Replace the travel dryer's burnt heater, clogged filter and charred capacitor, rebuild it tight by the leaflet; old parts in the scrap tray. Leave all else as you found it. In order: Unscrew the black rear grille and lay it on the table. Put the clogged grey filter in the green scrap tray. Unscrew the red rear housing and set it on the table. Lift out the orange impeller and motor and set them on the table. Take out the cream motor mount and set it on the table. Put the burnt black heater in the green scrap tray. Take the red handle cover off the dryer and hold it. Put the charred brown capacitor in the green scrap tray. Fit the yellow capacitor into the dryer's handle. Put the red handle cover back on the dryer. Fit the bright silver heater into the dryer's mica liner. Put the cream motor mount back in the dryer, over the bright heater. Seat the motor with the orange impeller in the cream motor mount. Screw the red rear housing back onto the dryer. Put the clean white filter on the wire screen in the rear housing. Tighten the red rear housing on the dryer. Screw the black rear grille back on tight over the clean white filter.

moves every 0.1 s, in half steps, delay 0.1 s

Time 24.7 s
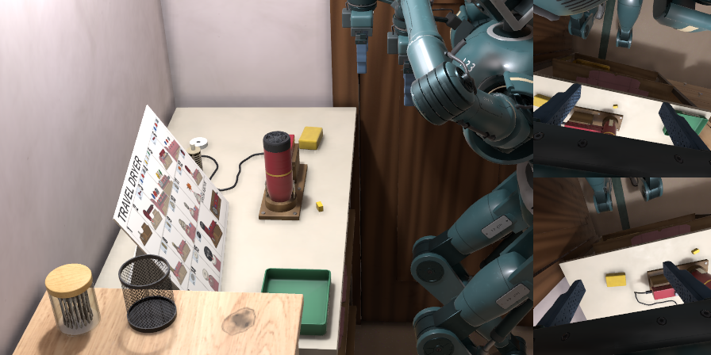C533 R544710695500600499488499401110e601635739 L561700636500600499489499401110e565666563

hold
B503501506
B509504521
B517508538
B523510551
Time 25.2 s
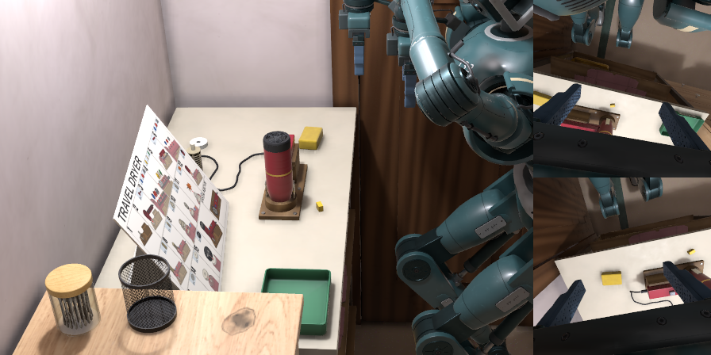C533 R541710691500600499492499400110e598635737 L560700633500600499493499400110e566666561

B524510553
B520509545
B513506529
B505502511
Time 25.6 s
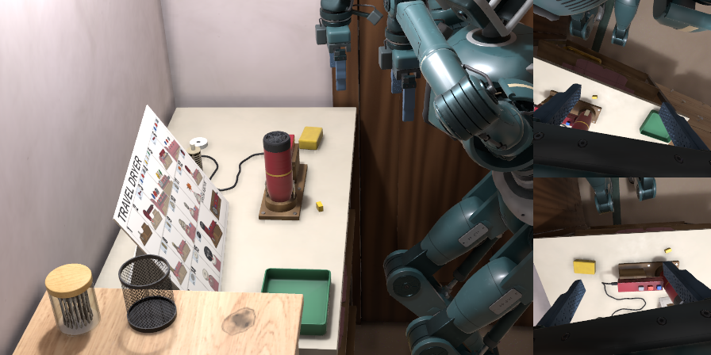C533 R528710674500600500507500400110e578635729 L555700619500600499507499400110e573666550

hold
hold
hold
hold
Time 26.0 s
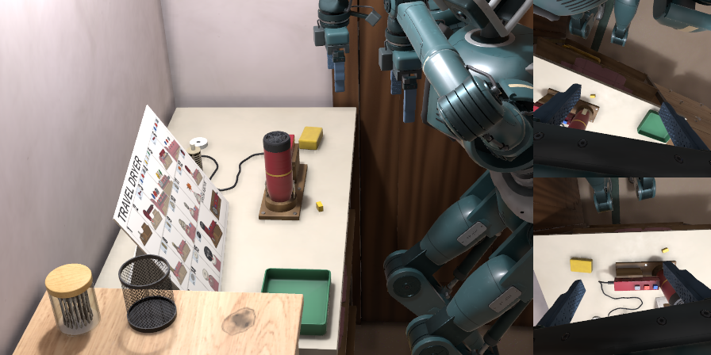C533 R527710674500600500507500400110e575635727 L556700619500600499508499400110e574666549

hold
R506496499500518500500e499502507 L481502507500506500500
R512490497500540500500e496502515 L458506515500514500500
R518490496500562500500e498504519 L434514524500520500500
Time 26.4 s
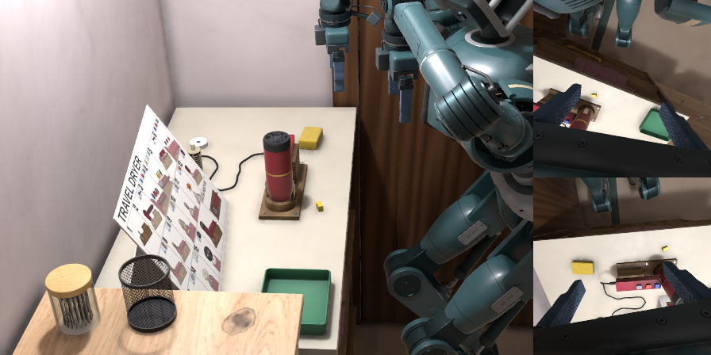C533 R528709673500600500498500400110e575635728 L553701620500600499505499400110e573666549

R524492495500580500500e499504521 L417524530500526500500
R528492494500592500500e497506521 L405530533501530502500
R530492493500598500500e493506523 L399534534501532502500
R532494494499600498500e489508525 L397536535501534502500
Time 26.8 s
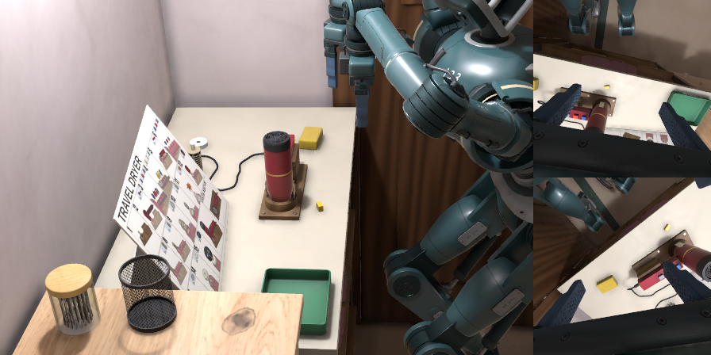C533 R534707672500600500440500420110e575636732 L534706626500600499485499401110e561668556

R532496494499600498500e487510524 L398536536501534502500
R531496495500602500500e485510520 L398538536501532502500
R530496493500602500500e484510518 L399540534501532502464
R532496492500600500500e482512517 L402540532501530502500
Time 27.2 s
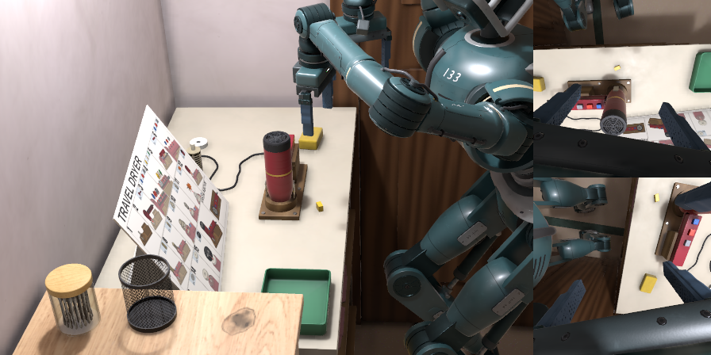C533 R540706671500600500403500475110e572638737 L514713633501600500463500407110e548673567

R532496494500602500500e481512516 L409538531501528502500
R531496495500600500500e480512514 L432532525502522504500
R532498492499602498500e476514511 L453526517502516504500
R532500492499602498500e476514509 L475514507501508502500
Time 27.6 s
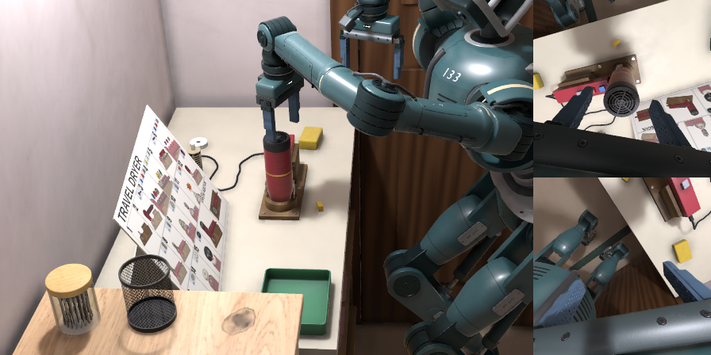C533 R547705669500600500418500557110e568640740 L495723640501600500444500417075e539679579

R530500493500600500500e477514506
R531500495500596500500e478512504
R528502494500586500500e478510501
R522504494500570500500e478510499
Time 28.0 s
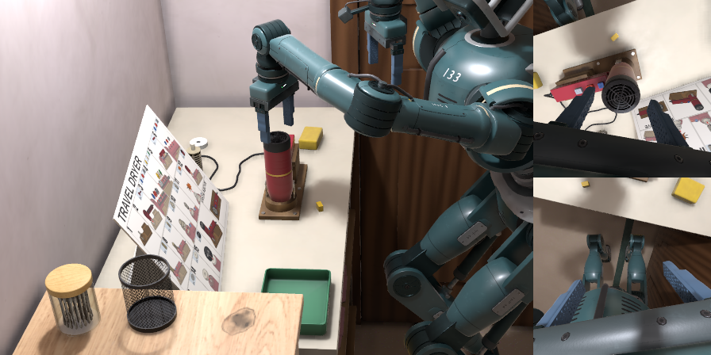C533 R554705668500600500477500597110e563643742 L493724640500600500442500419074e538680581

R514506498502550499500e479512499
R508504498500526500500e488508499
hold
R500500500499500498500
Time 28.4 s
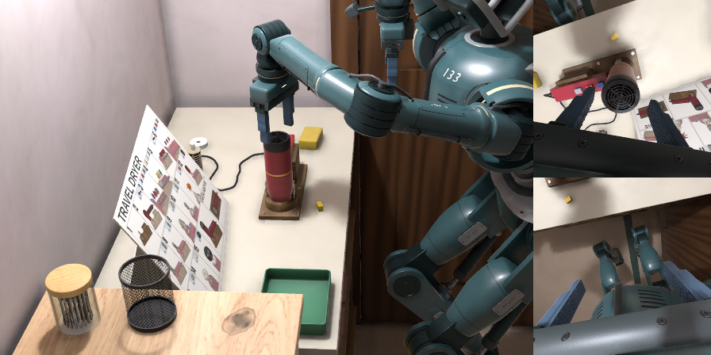C533 R557706667499600500509500600110e560645742 L493724640500600500442500418074e538680581

hold
L498504501
L497516503
L494530507498500501500
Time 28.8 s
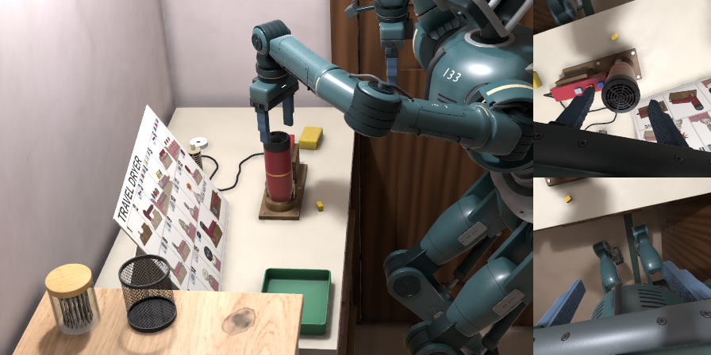C533 R557706667500600500508500600110e559645742 L493724640500600500442500418074e538680581

L496536506
L499534503500500500474
L500520500
L500508500
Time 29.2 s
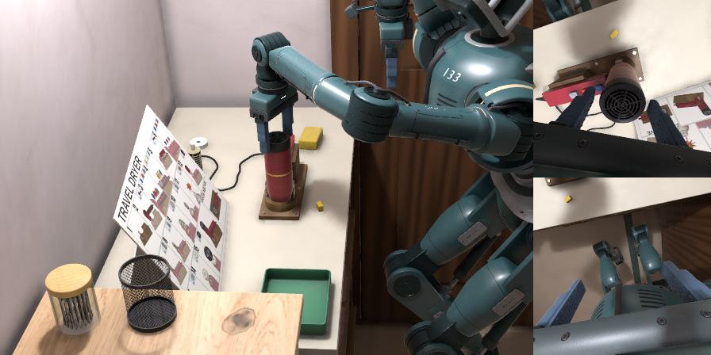C533 R557706667500600500508500600110e559645742 L492731641500600499442499418074e537683581

hold
hold
hold
L500500500500492500500
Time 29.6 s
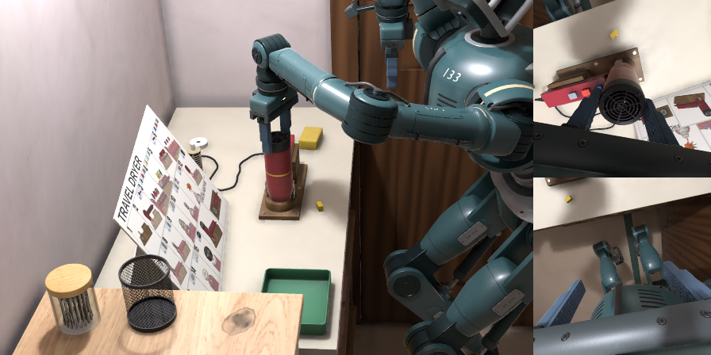C533 R557706667500600500508500600110e559645742 L492732641500600500442500418058e536684581

L500500500500450500500
L500500500502404499500e505484502
L500500500501384497500
L500500500501382497500
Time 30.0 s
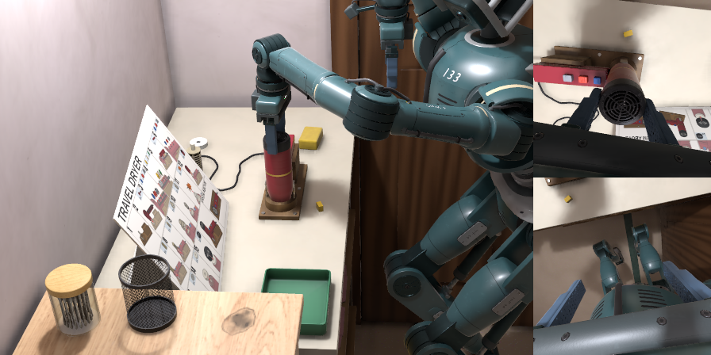C533 R557706667500600500508500600110e559645742 L492732641500600499485499401058e537682581

L501500502502380499500
L501500502502382499500e508480503
L501500502502382499500
L501500502502384499500
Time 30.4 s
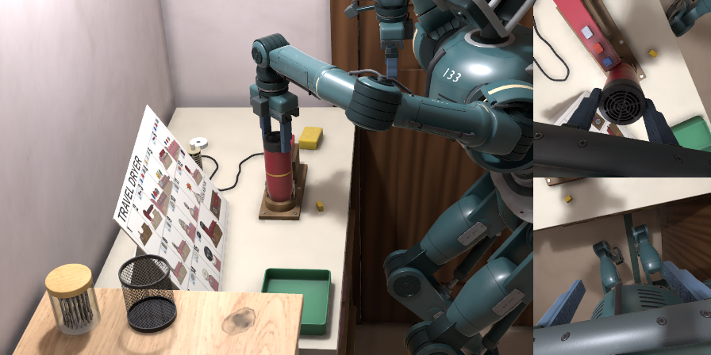C533 R557706667500600500508500600110e559645742 L492732641500600499568499427058e538678582

L501500502502382499500e509480505
L501500502502384499500
L499500503502382499500
L499500503502382499500e510478507
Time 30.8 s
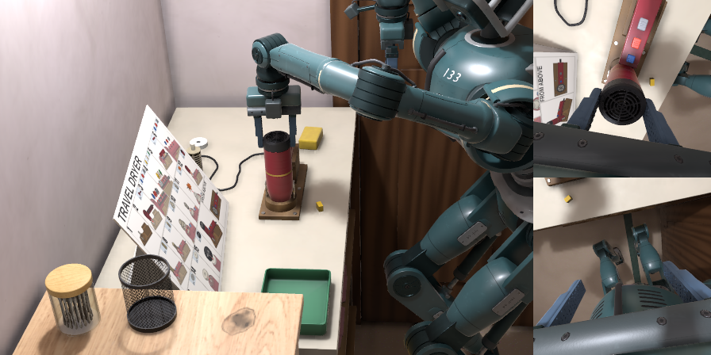C533 R557706667500600500508500600110e559645742 L492732641500600499600500507058e540674583

L499500503503382501500
L499502503502384499500
L498502501502382499500e513476514
L498502501502382499500
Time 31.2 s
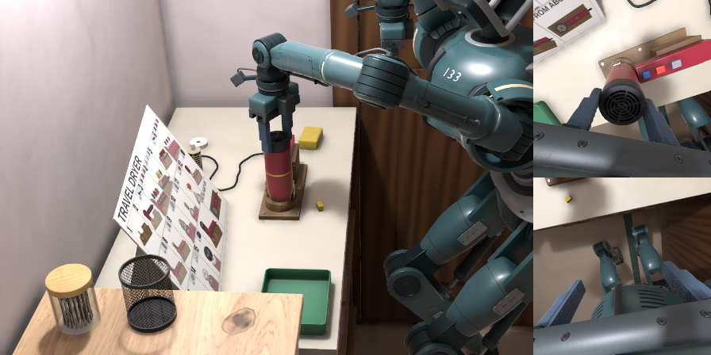C533 R557706667500600500508500600110e559645742 L492731641500600499556501583058e542669585

L498502501502384499500
L498502501502384499500
L498502501502382499500e515474517
L498502501503382501500
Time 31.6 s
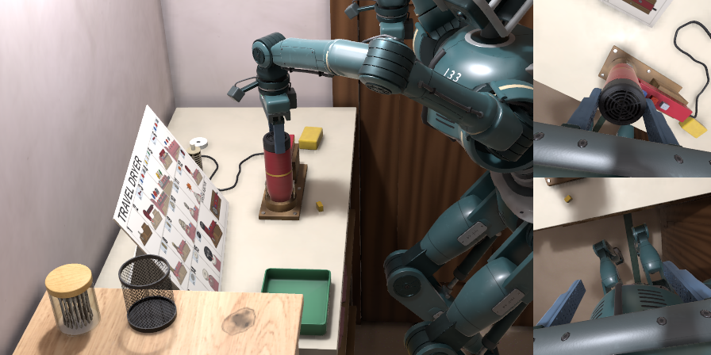C533 R557706667500600500508500600110e559645742 L492731641500600499471501596058e545664589

L497502499503382501500e507490506
L497502499502384499500e500504496
L497502499503382501500e502498499
L497502499503382501500e502496499
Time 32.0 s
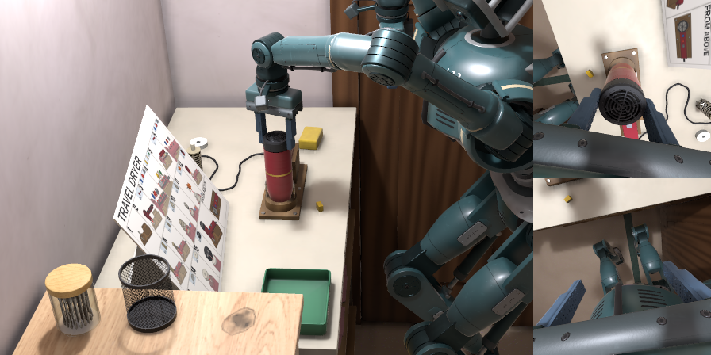C533 R557706667500600500508500600110e559645742 L492731642500600499408501538058e546661592

L499502498500382500500
L499502498500398500510
L499502498500480500500
L500500500501570502500
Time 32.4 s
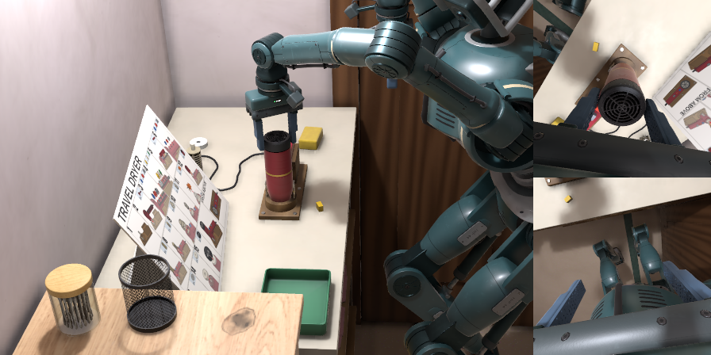C533 R557706667500600500508500600110e559645742 L492731641500600499407500464066e548658594

L500500500501612502500
L500500500500618500500
L500500500498618501500
L500500500499618503500
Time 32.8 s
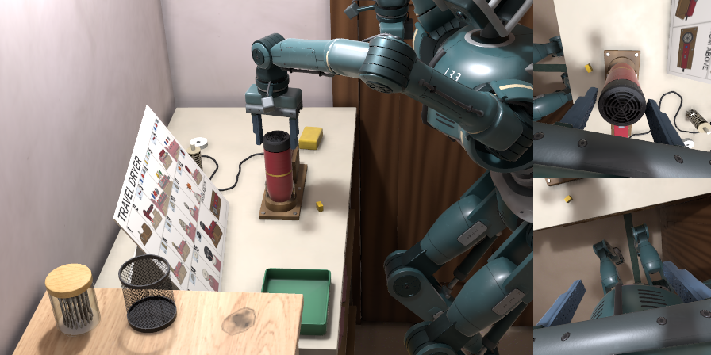C533 R557706667500600500508500600110e559645742 L492731641500600500406500533068e545663589

L500500500501618502500
L500500500500618500500
L498500501499616503500e491518491
L500500500499618503500
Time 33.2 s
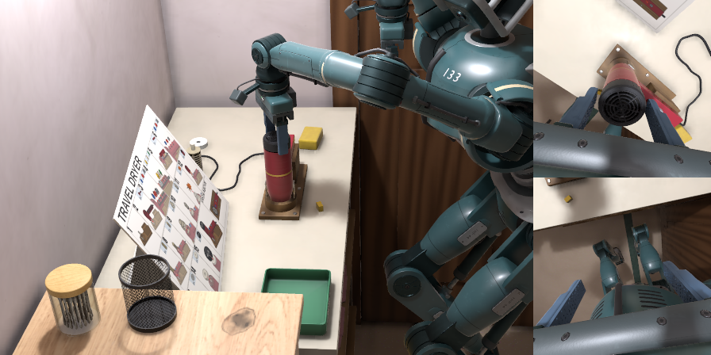C533 R557706667500600500508500600110e559645742 L492731641500600500477500597068e542669585

L500500500498618501500
L500500500500616500500
L500500500500616500500
L500500500501618502500e493516494
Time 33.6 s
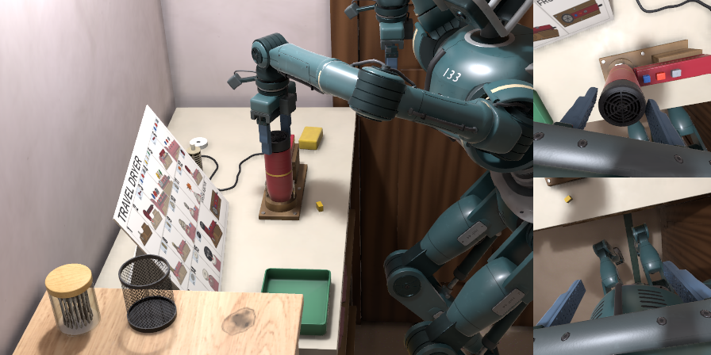C533 R557706667500600500508500600110e559645742 L492731641500600500562500579068e540674583

L500500500501618502500
L501500502499616503500
L500500500498616501500
L500500500498618501500
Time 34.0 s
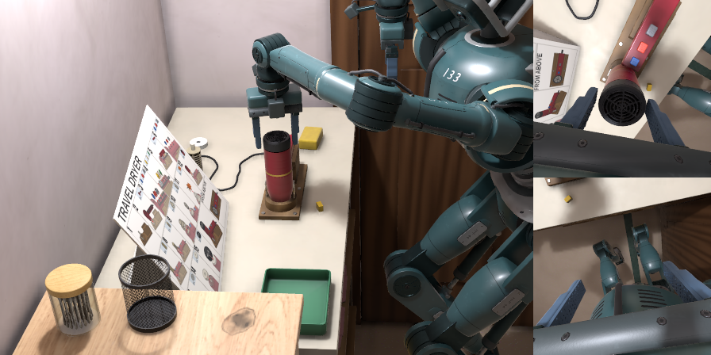C533 R557706667500600500508500600110e559645742 L492731641500600500600500502068e539678581

L500500500500618500500e495512498
L500500500500616500500
L500500500499618503500
L500500500499602503481
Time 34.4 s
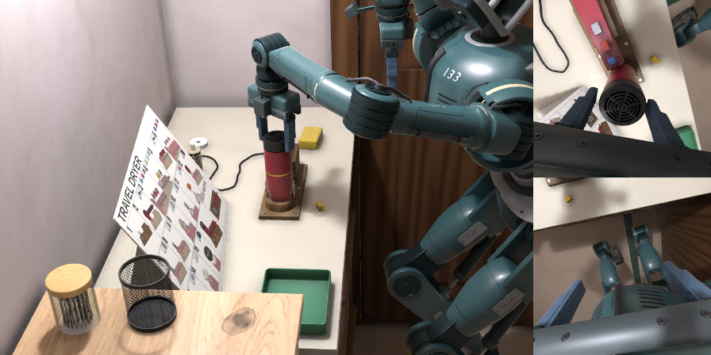C533 R557706667500600500508500600110e559645742 L492731641500600500564500423068e537682581

L500500500500518500500
L500500500501430497500
L498500501501390497500e507480506
L500500500500384500500
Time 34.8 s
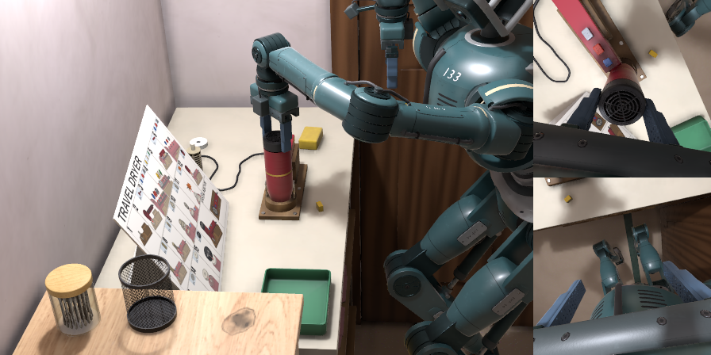C533 R557706667500600500508500600110e559645742 L492731641500600500560500420058e537683581

L500500500500382500500
L498500501501382497500
L500500500501382497500
L500500500502382499500e507478506
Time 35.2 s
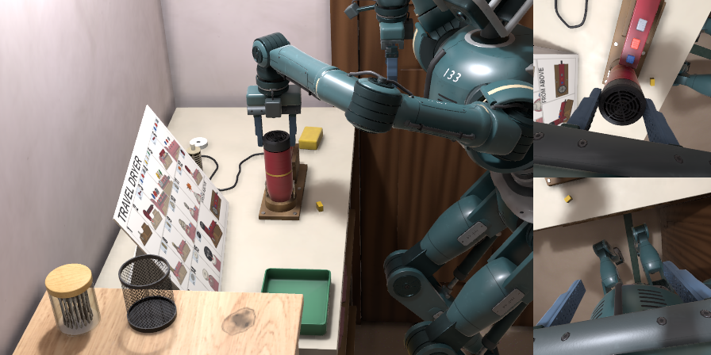C533 R557706667500600500508500600110e559645742 L492731641500600499600501506058e538679582

L500500500501382497500
L500502500503382497500
L500502500504382498500
L500500500504384498500e509478509
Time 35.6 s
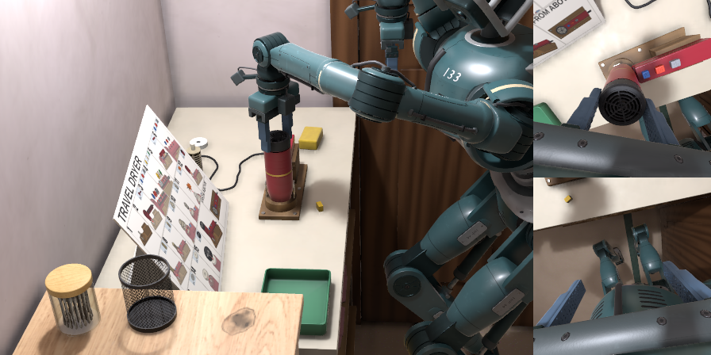C533 R557706667500600500508500600110e559645742 L492731641499600499558501582058e540674583

L498502501503384497500
R500500500 L498502501504384498500
L500502500504382498500
L498502501504382498500
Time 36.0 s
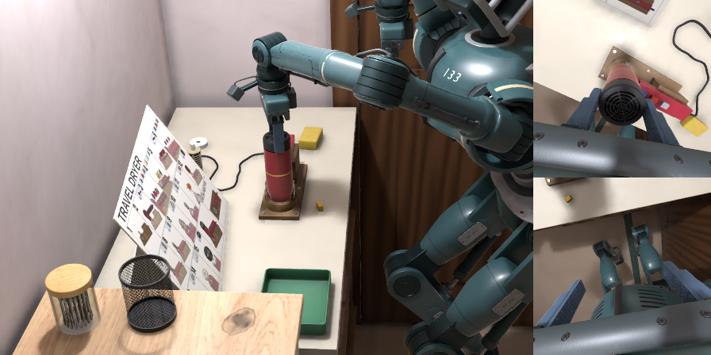C533 R557706667500600500508500600110e559645742 L492731641500600499473501596058e542670585

L498502501502382499500e513474514
L498502501503384501500
L500502500503386501500
L498502501502384499500
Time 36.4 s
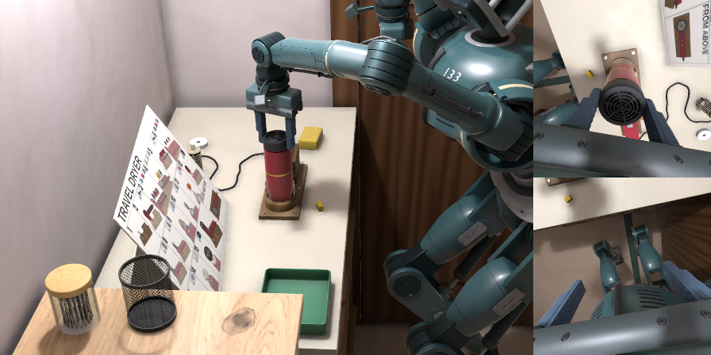C533 R557706667500600500508500600110e559645742 L492731641500600499408501540058e544664588

L498502501502384499500
L500502500500392500500
L500502500500432500500
hold
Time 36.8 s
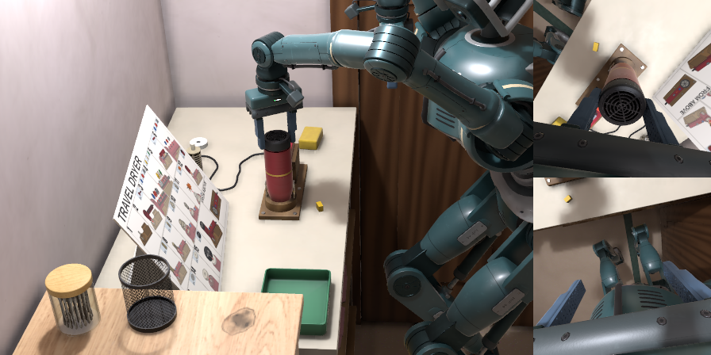C533 R557706667500600500508500600110e559645742 L492731641500600499408500461058e547659592

L500502500500496500500
hold
hold
L500502500500550500510e497508493
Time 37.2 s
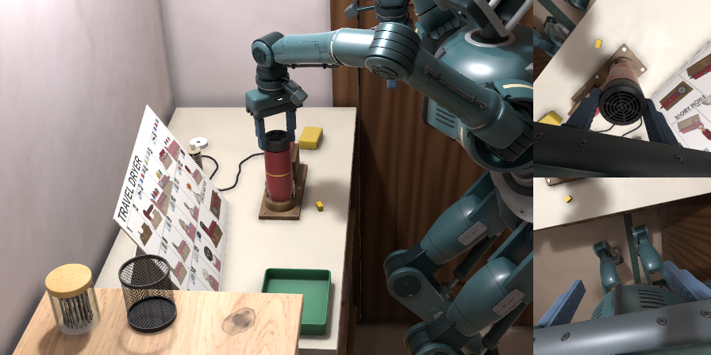C533 R557706667500600500508500600110e559645742 L492731641500600499410500456058e548659593

L500502500500596500509
L500502500501612502500
L498500501501612502500
L500500500498614501500
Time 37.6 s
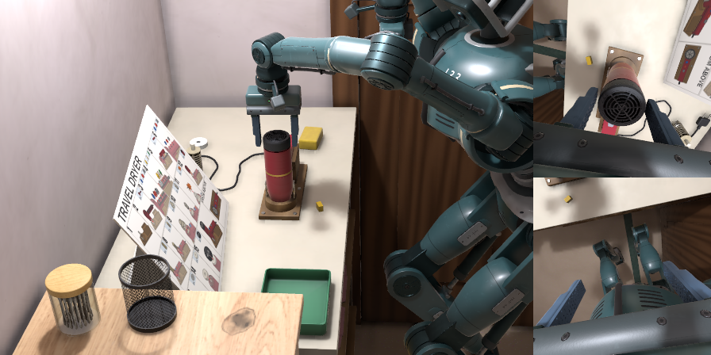C533 R557706667500600500508500600110e559645742 L492731641500600500402500521067e546662590

L500500500498614501500
L500498500501612502500e491518485
L500500500501612502500
L500500500499610503500
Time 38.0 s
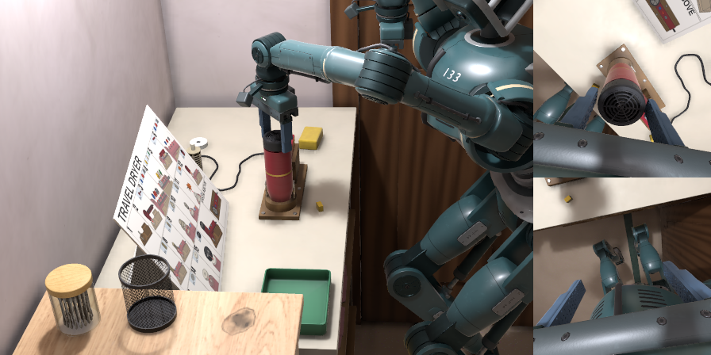C533 R557706667500600500508500600110e559645742 L492731641500600500452500588067e543667586

L500500500498612501500
L500500500500610500500
L500500500500610500500e492518493
L500500500501612502500
